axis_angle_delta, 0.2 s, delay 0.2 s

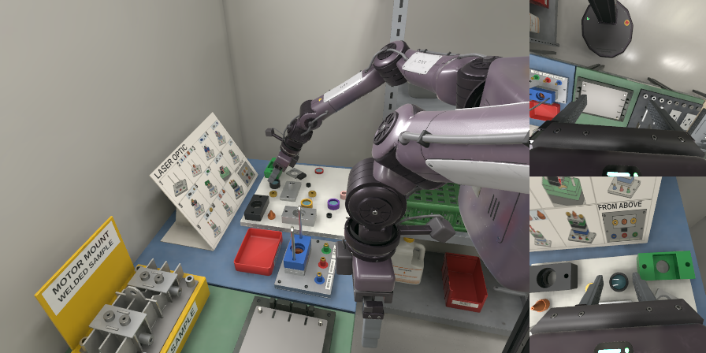R 557 -589 52, 49 -9 -87, -18 -98 0, 53. L 323 130 303, 0 0 -100, 0 100 0, 110. Base. Camera 387 491 782, 15 -82 -56, -99 -12 -9

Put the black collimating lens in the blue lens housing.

right position: 0.0 0.0 -2.3
left position: 0.0 0.0 0.0
base: 0.0 0.0 0.0
